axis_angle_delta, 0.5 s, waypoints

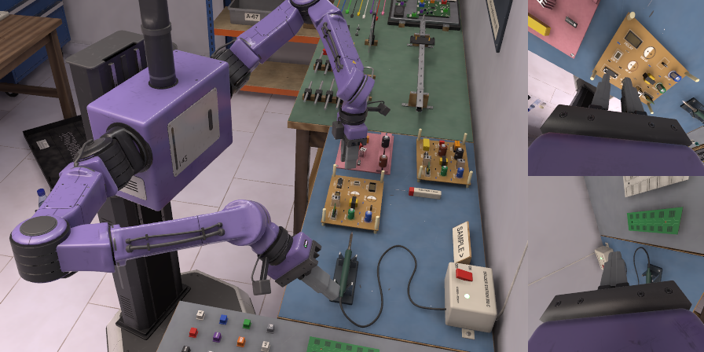R 594 -246 953, 74 21 -64, -62 -17 -77, 0. L 439 226 897, 1 -1 -100, 65 -76 1, 23. Base. Camera 835 -920 1748, -39 70 -60, 87 49 -1

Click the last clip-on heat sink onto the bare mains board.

right position: 0.0 0.0 0.0; rotation: -0.13 0.02 -0.99 0.2
left position: -1.3 13.6 -1.0; rotation: 0.01 0.01 1.00 39.9
base: 0.0 0.0 0.0
